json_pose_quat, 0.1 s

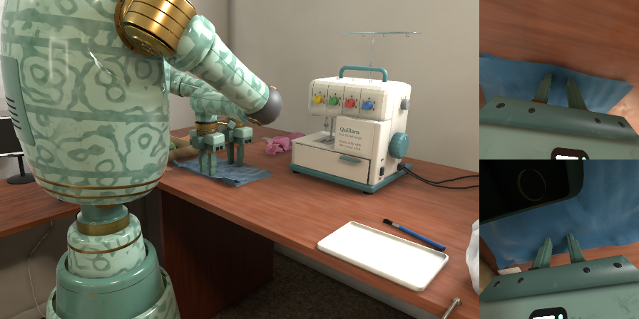R 348 75 13, 1 0 -100, 17 -99 0, 30. L 462 89 14, 0 0 -100, 18 -98 0, 30. Base. Camera -243 -908 416, 56 77 -31, 81 -59 0
{"right": {"position": [0.348, 0.075, 0.013], "rotation": [0.000, 0.997, 0.083, 0.006], "gripper": 0.030}, "left": {"position": [0.462, 0.089, 0.014], "rotation": [0.001, -0.996, -0.089, 0.002], "gripper": 0.030}, "base": [0.000, 0.000, 0.000]}

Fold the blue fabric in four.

{"right": {"position": [0.348, 0.075, 0.010], "rotation": [0.001, 0.997, 0.083, 0.006]}, "left": {"position": [0.462, 0.089, 0.010]}}
